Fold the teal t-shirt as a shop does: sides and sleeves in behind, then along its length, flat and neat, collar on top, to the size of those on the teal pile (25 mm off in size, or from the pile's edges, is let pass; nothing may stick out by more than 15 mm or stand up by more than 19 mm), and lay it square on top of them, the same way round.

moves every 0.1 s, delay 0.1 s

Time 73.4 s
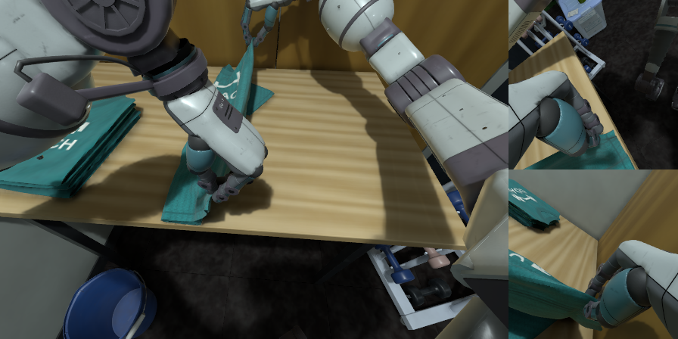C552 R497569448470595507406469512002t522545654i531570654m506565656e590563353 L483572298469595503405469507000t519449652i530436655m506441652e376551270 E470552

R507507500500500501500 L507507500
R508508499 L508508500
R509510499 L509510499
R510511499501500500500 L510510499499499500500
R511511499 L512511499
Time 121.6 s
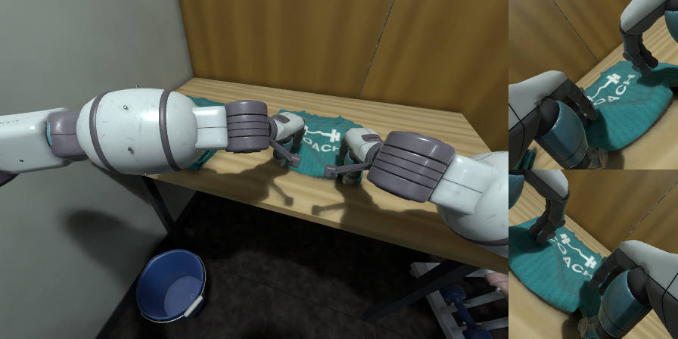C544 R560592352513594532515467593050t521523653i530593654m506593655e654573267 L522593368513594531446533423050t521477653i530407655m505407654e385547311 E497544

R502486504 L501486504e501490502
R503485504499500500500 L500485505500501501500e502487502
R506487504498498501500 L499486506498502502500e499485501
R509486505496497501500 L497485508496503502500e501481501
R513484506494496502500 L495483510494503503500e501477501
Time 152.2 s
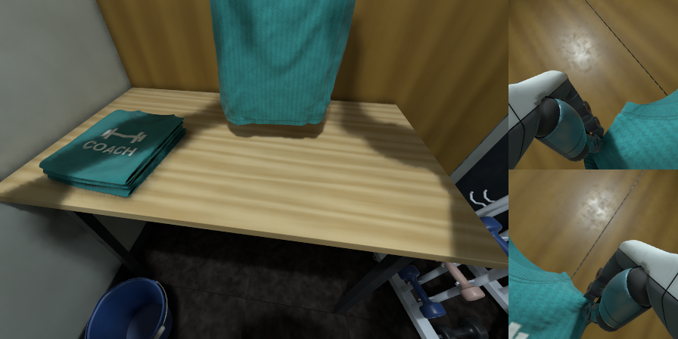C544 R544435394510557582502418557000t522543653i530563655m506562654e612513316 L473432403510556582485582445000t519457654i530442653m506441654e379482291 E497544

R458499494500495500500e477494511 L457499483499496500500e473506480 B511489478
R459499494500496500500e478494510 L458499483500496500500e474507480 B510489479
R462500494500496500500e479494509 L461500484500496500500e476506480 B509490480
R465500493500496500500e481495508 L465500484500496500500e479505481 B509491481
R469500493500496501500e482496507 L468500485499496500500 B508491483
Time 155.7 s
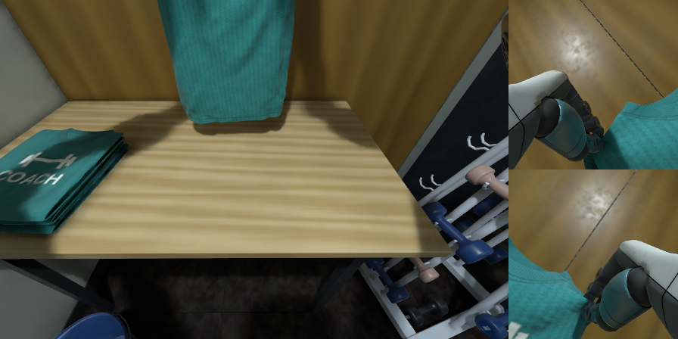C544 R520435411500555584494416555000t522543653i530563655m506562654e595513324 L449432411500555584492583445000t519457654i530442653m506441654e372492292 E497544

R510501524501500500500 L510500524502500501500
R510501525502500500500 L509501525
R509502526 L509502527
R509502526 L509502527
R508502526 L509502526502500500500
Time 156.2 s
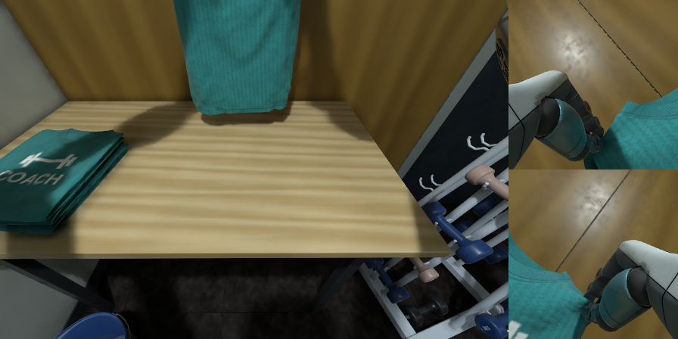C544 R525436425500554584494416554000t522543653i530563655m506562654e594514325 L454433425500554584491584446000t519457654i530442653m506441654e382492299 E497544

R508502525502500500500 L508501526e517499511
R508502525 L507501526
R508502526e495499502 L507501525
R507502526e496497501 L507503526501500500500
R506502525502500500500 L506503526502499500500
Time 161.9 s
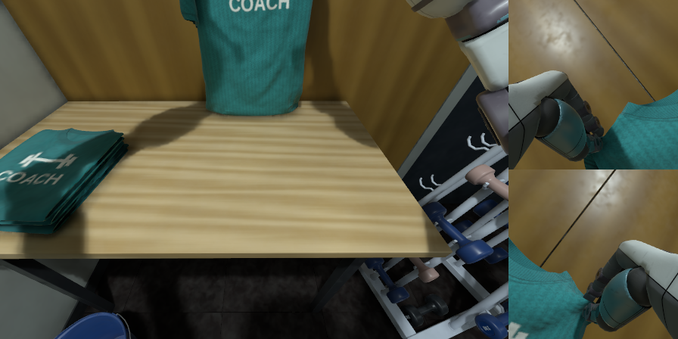C544 R534475435500561579494421561000t522543653i530563655m506562654e607538321 L463472434500561579492579439000t519457654i530442653m506441654e381509305 E497544

R500521476496500500500e514509492 L500521476496500500500
R500520476497500500500e513509492 L500520476496501500500
R501523476496500500500e513511492 L500523476496500500500
R500522477496500500500e514509491 L500522477496500500500
R500522477496500500500 L501522477496500500500
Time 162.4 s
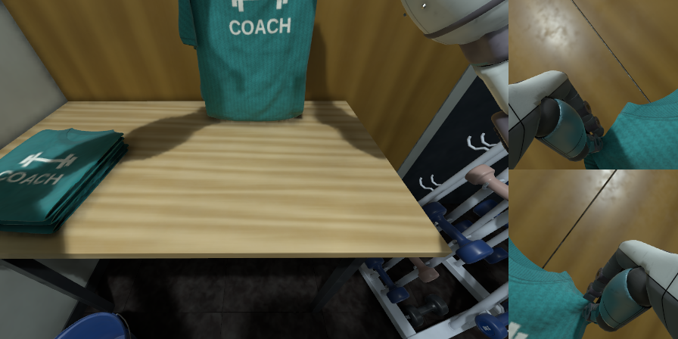C544 R534487421499566576494425565000t522543653i530563655m506562654e615544316 L463484421500565576492575435000t519457654i530442653m506441654e372513299 E497544

R500521477496500500500 L500522477496500500500
R500522476496500500500 L500522476496500501500
R500522477496500500500 L499522477496500501500
R500521477496500500500 L500521478496500500500
R500520478496500500500 L500521478496500500500
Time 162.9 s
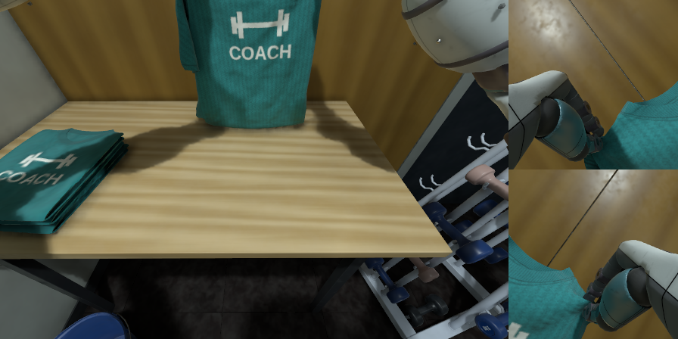C544 R534500408499570572494429570000t522543653i530563655m506562654e621551312 L463497408500570571492571430000t519457654i530442653m506441654e366518295 E497544

R500521478496500500500e511505491 L501521478496500500500e490504491
R500520478496500500500 L500520478496500500500
R501519479496500500500 L500519479497500500500
R500519480496500500500 L500520480496500500500
R500519481496500500500 L500519481496500500500
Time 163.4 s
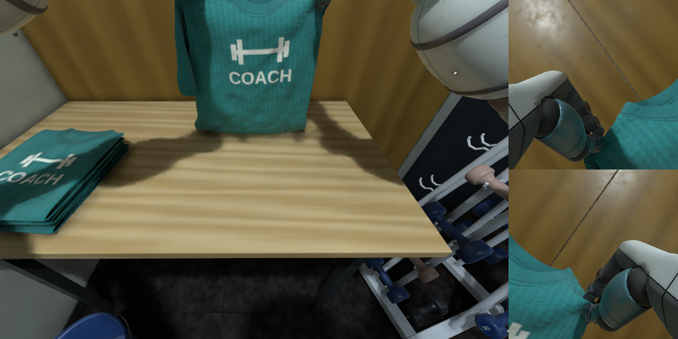C544 R534511396499574567494433574000t522543653i530563655m506562654e626555307 L463508396500574567492567426000t519457654i530442653m506441654e360522291 E497544

R500518481 L500518481496500500500e494500493
R500517481497500500500 L500517481496500500500
R500516481496501500500e507502494 L500516482497500501500
R500515483496501500500 L500516483497500501500
R500515484497500499500 L500516484497500500500
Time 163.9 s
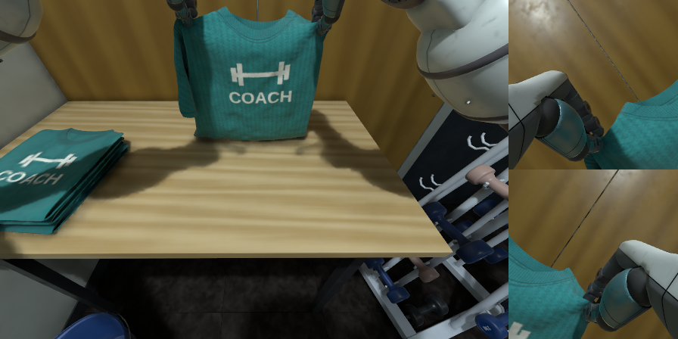C544 R534520385500578563495437578000t522543653i530563655m506562654e630558303 L463518385500578563492563423000t519457654i530442653m506441654e357523287 E497544

R500514485497500500500 L500514485497500500500
R500513486497500500500 L500513487497500500500
R500512487497500500500 L500512487497500500500
R500511489 L500511488
R500509490498500500500 L500510490498500500500
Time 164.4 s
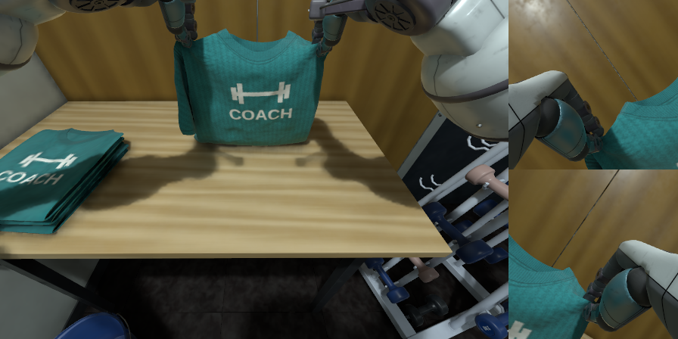C544 R534528378500581559495441580000t522543653i530563655m506562654e633560300 L463525377500580559492559420000t519457654i530442653m506441654e354526285 E497544

R501508491 L500509491498500500500
R501507493498500500500 L500507493
R500504495 L500503495499500500500e499497498
Re501497500
L500500500
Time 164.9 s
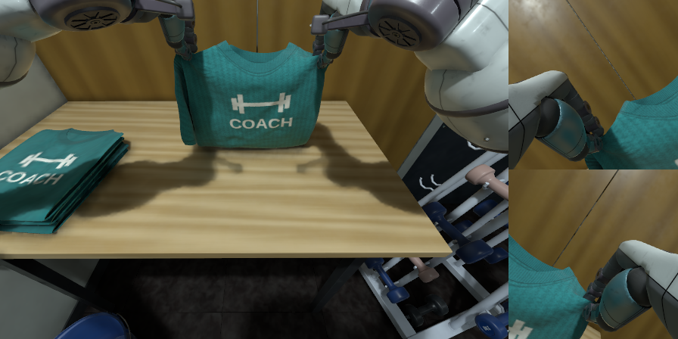C544 R534531374499582557495443582000t522543653i530563655m506562654e634561299 L463528373500582558492557419000t519457654i530442653m506441654e353526283 E497544

hold
hold
hold
hold
R500500501 L500499501
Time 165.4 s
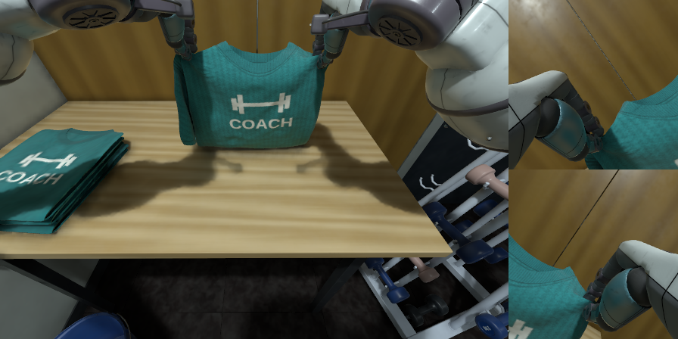C544 R534531374500582557495443582000t522543653i530563655m506562654e634560299 L463529373500582557492557418000t519457654i530442653m506441654e353526283 E497544

R500500502 L500499502 B498500500
R500500503 L500500503 B497500500
R500499503 L500500503 B496500500
R499499504 L500499504 B495501500
R499500506 L500500506 B494501500
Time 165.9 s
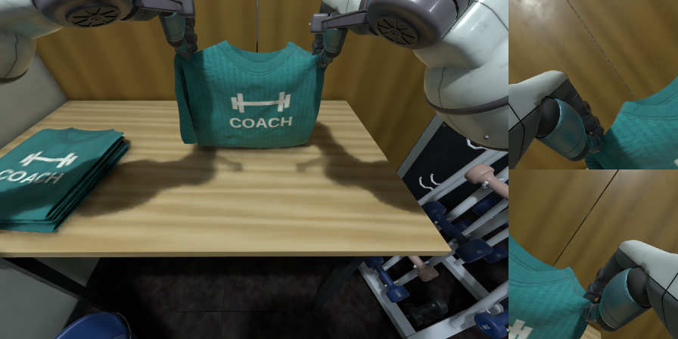C544 R534531375500582557495443582000t522543653i530563655m506562654e633561299 L463529375500582557492557418000t519457654i530442653m506441654e354526284 E497544

R500500507 L499500507 B493500500
R501500508 L499500508 B492500500
R501500508 L501499508 B491501500
R500500509 L500499509 B490501499
R499500511 L499499510 B489501499
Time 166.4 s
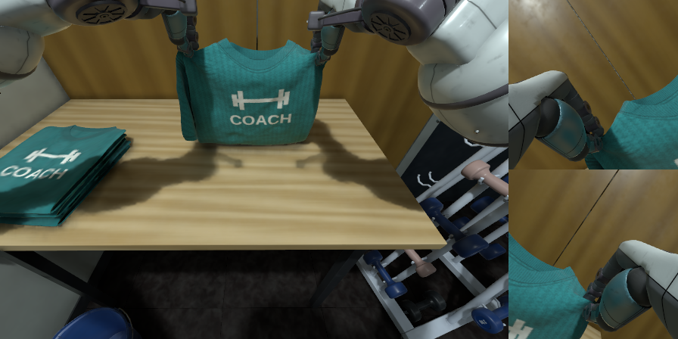C544 R534531379500582557495443582000t522543653i530563655m506562654e632561300 L463528379500582557492557418000t519457654i530442653m506441654e355527285 E497544

R500500512 L500500511 B489501500
R500500512 L501500512e504499504 B488501500
R500500513 L500500513e503497503 B487500500
R500499513 L499499513 B486500500
R500499514 L500499514 B486501500
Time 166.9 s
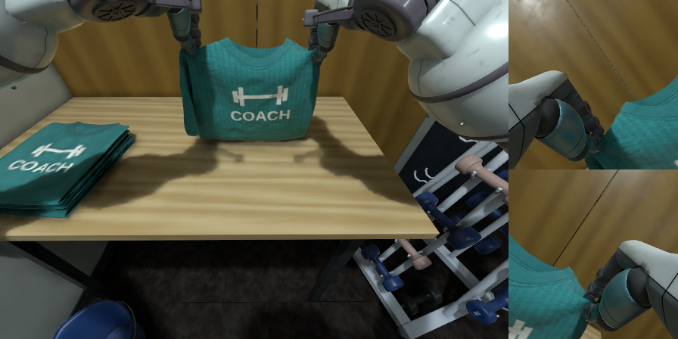C544 R534532386500582557495443582000t522543653i530563655m506562654e630562301 L463529386500582557492557418000t519457654i530442653m506441654e357527287 E497544

R499500515 L500499515 B485502499
R499501516e498498503 L499500516 B484501499
R500500515 L499500515 B484501500
R501498515 L501499515 B484501500
R500499516 L500499516e505499505 B484501500
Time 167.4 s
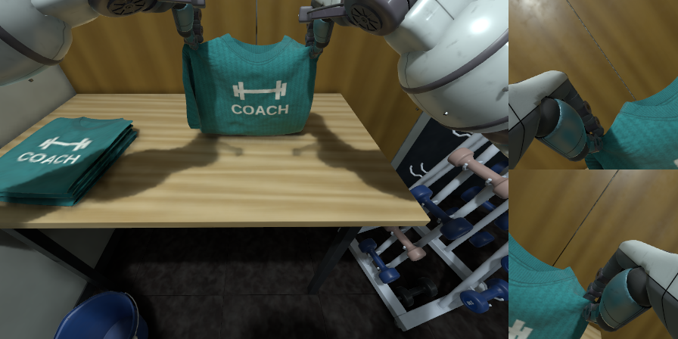C544 R534531395500582557495443582000t522543653i530563655m506562654e628561304 L463528394500582557492557418000t519457654i530442653m506441654e360528290 E497544

R499501517 L499501517e505499505 B483501499
R499501517500499500500 L500500517e506500506 B483501499
R500500517 L500500516e506500506 B483501500
R501499517 L499499516e507498506 B483501500
R499500516 L499499517 B483501500
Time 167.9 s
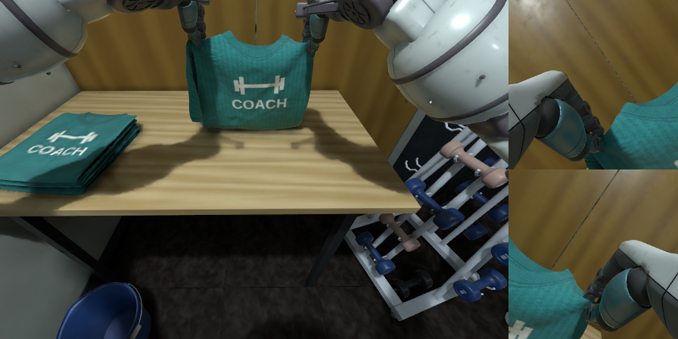C544 R534531404499582557494443582000t522543653i530563655m506562654e625561306 L463529404500582557492557418000t519457654i530442653m506441654e363527293 E497544

R499500516501500500500 L499499517 B483502499
R499500516 L500500516 B483502500
R500500517 L500500516 B484501500
R500500516 L499500515 B484501500
R500500515 L500500515 B484501499
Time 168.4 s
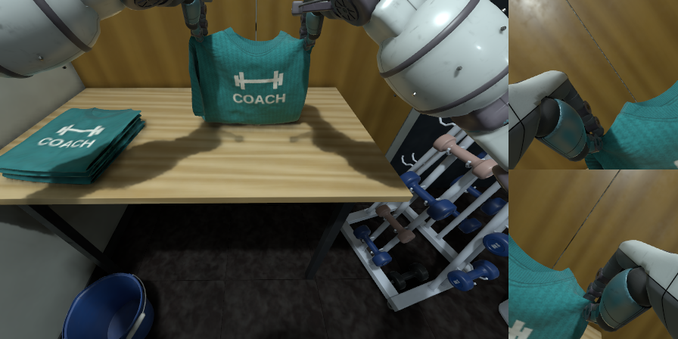C544 R534532414499582557494443582000t522543653i530563655m506562654e621561309 L462529413500582557492557418000t519457654i530442653m506441654e367528297 E497544

R500499515 L500500515e507498506 B485501499
R500499514 L500499514501499500500e506497505 B486501500
R500500514 L499500514 B486501500
R499500513 L499500513 B487501500
R499500512e497496503 L500500512500500500500 B488501500
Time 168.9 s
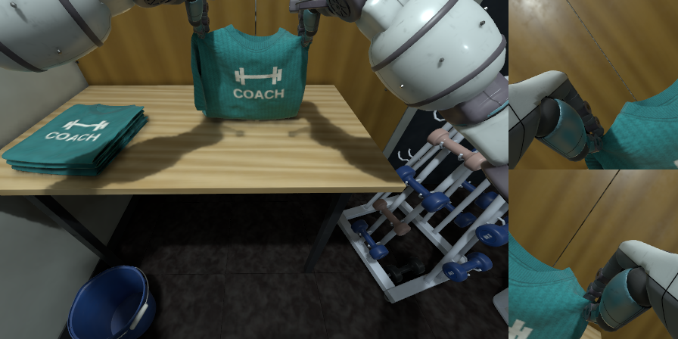C544 R533531421499582557494443582000t522543653i530563655m506562654e617561312 L462529421500582557492557418000t519457654i530442653m506441654e370528300 E497544

R500500511e497496503 L500499511 B488500500
R501500511 L500500510 B489500499
R501500510 L500500509 B490501499
R500500509 L500500509 B491501500
R498500508 L499500509 B492501500
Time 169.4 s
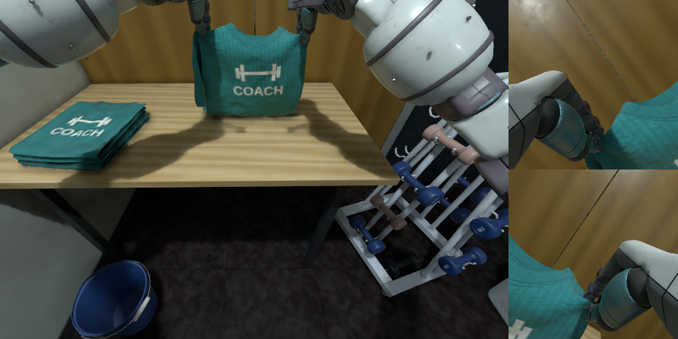C544 R533531427499582557494443582000t522543653i530563655m506562654e615560314 L462529426499582557492557418000t519457654i530442653m506441654e372528302 E497544

R499500507 L499500507 B493500500
R500500505 L500500505 B494500500
R501500504 L500500505 B495500500
R500500504 L500500504 B496500500
R500500503 L500500503
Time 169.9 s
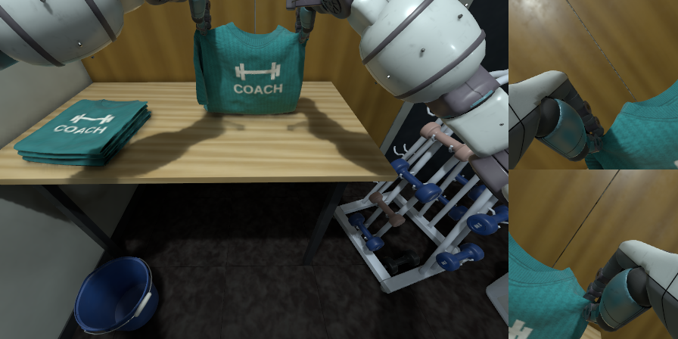C544 R533531431499582558494443582000t522543653i530563655m506562654e614560315 L462529430499582557492557418000t519457654i530442653m506441654e374528304 E497544

R500500502 B499501500
hold
L500500500
hold
hold
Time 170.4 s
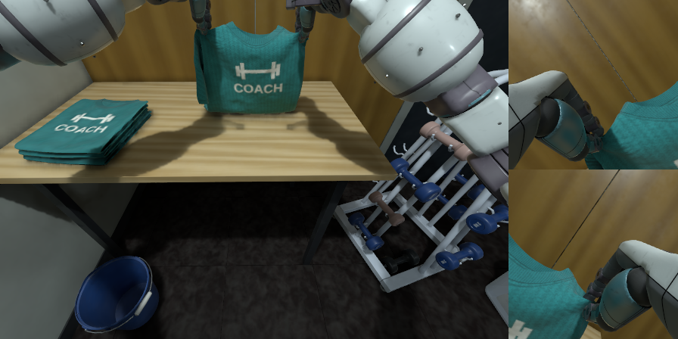C544 R533531431499582558494443582000t522543653i530563655m506562654e614560315 L462529430500582558492557418000t519457654i530442653m506441654e375528304 E497544

hold
hold
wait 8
R500503497 L500503496
R500507493499500500500 L500507493499500500500
R500510490 L500510490
